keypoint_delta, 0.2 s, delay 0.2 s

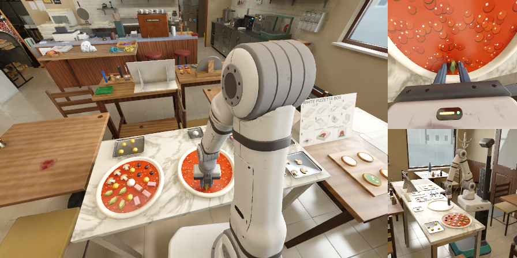R 57 653 334, 2 100 -7, 100 -2 1, 28. Base. Camera 1535, 0 67 74, 100 0 0

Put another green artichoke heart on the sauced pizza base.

R503484499498500504498500504 B500500500
